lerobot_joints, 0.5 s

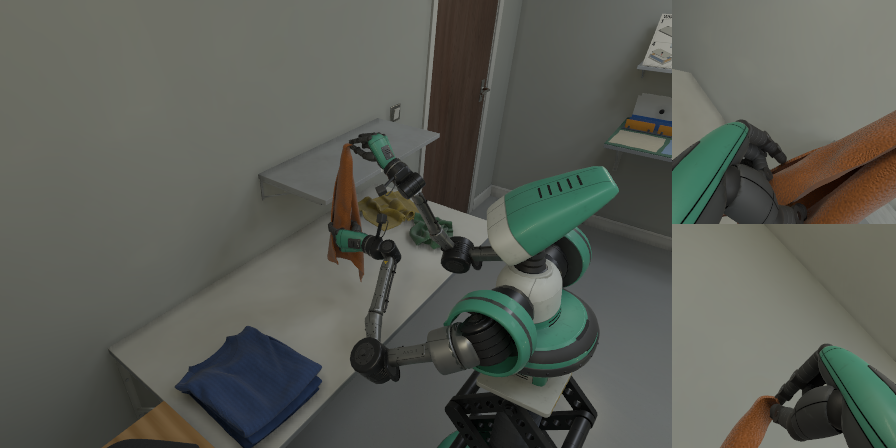R joints 68 -5 -27 100 -36 -54 34, 620 -33 615, 99 -6 -15, 15 -1 99, 0, tips 16 40 124, 17 53 126, 6 45 63, -10 43 56, -22 42 51. L joints 60 25 -55 109 -13 -71 149, 633 14 353, 79 -61 -10, -61 -79 0, 32, tips 15 -15 125, 15 -79 126, 6 -43 74, -10 -40 66, -22 -39 60. Torso joints 260. Base. Camera -211 1018 1170, 55 -64 -53, -76 -64 -2
{"right_j1.pos": 67.8, "right_j2.pos": -5.4, "right_j3.pos": -27.0, "right_j4.pos": 99.8, "right_j5.pos": -36.3, "right_j6.pos": -53.7, "right_j7.pos": 33.6, "right_grip.pos": 0, "right_thumb_x.pos": 15.6, "right_thumb_y.pos": 39.7, "right_thumb_z.pos": 124.1, "right_index_x.pos": 16.5, "right_index_y.pos": 53.3, "right_index_z.pos": 126.1, "right_middle_x.pos": 6.4, "right_middle_y.pos": 45.1, "right_middle_z.pos": 62.7, "right_ring_x.pos": -10.0, "right_ring_y.pos": 42.8, "right_ring_z.pos": 55.9, "right_little_x.pos": -21.8, "right_little_y.pos": 41.6, "right_little_z.pos": 50.7, "left_j1.pos": 60.2, "left_j2.pos": 24.8, "left_j3.pos": -54.8, "left_j4.pos": 108.6, "left_j5.pos": -13.1, "left_j6.pos": -71.0, "left_j7.pos": 148.6, "left_grip.pos": 33, "left_thumb_x.pos": 14.9, "left_thumb_y.pos": -14.5, "left_thumb_z.pos": 124.7, "left_index_x.pos": 14.9, "left_index_y.pos": -79.3, "left_index_z.pos": 125.7, "left_middle_x.pos": 6.0, "left_middle_y.pos": -43.3, "left_middle_z.pos": 74.3, "left_ring_x.pos": -9.8, "left_ring_y.pos": -40.3, "left_ring_z.pos": 66.3, "left_little_x.pos": -21.5, "left_little_y.pos": -39.1, "left_little_z.pos": 59.9, "t1.pos": 260.5, "forward.pos": 0.0, "left.pos": 0.0, "turn_left.pos": 0.0}

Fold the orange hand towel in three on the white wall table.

{"right_j1.pos": 67.8, "right_j2.pos": -5.4, "right_j3.pos": -27.0, "right_j4.pos": 99.8, "right_j5.pos": -36.3, "right_j6.pos": -53.7, "right_j7.pos": 33.6, "right_grip.pos": 0, "right_thumb_x.pos": 18.2, "right_thumb_y.pos": 64.7, "right_thumb_z.pos": 112.9, "right_index_x.pos": 21.9, "right_index_y.pos": 24.7, "right_index_z.pos": 111.6, "right_middle_x.pos": 6.4, "right_middle_y.pos": 44.6, "right_middle_z.pos": 63.1, "right_ring_x.pos": -10.3, "right_ring_y.pos": 42.4, "right_ring_z.pos": 55.9, "right_little_x.pos": -21.3, "right_little_y.pos": 41.4, "right_little_z.pos": 51.0, "left_j1.pos": 59.3, "left_j2.pos": 27.1, "left_j3.pos": -53.5, "left_j4.pos": 110.1, "left_j5.pos": -12.0, "left_j6.pos": -69.9, "left_j7.pos": 148.1, "left_grip.pos": 33, "left_thumb_x.pos": 15.1, "left_thumb_y.pos": -14.3, "left_thumb_z.pos": 124.9, "left_index_x.pos": 14.9, "left_index_y.pos": -79.5, "left_index_z.pos": 125.7, "left_middle_x.pos": 6.0, "left_middle_y.pos": -44.2, "left_middle_z.pos": 74.1, "left_ring_x.pos": -10.7, "left_ring_y.pos": -40.4, "left_ring_z.pos": 65.8, "left_little_x.pos": -21.3, "left_little_y.pos": -39.1, "left_little_z.pos": 60.0, "t1.pos": 260.5, "forward.pos": -0.1, "left.pos": 0.0, "turn_left.pos": 0.0}
